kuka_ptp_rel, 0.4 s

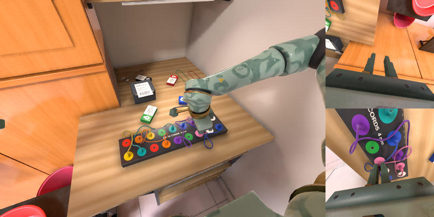R joints 120 49 -126 128 -125 96 -32, 391 -267 59, -3 -26 -97, 98 -18 1, 8. L joints 109 68 -70 135 123 -117 104, 452 274 266, 50 0 -87, 0 100 0, 26. Torso joints 249. Base. Head -20 47. Camera 179 -27 483, 64 -24 -73, -34 -94 0

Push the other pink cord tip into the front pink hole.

R: PTP_REL {A1 -1.60, A2 0.16, A3 -0.51, A4 -0.68, A5 -0.90, A6 -1.27, A7 0.27}
R: GRIP(0.0)
L: PTP_REL {A1 0.10, A2 -0.19, A3 -0.05, A4 -0.12, A5 0.08, A6 -0.12, A7 0.12}
